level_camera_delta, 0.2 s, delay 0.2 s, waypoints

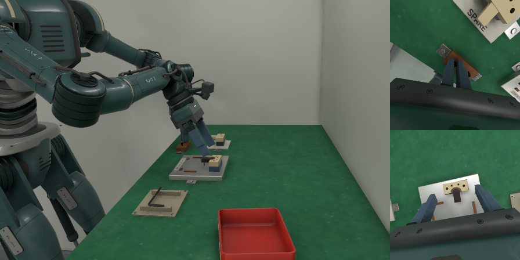R 22 264 926, 46 88 -9, -19 0 -98, 80. L -46 305 1184, 0 100 0, 30 0 -96, 7. Base. Camera 336, -1 23 97, 100 4 0

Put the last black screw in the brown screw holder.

R504510498500499500488 L499499500500499500511 B500500500
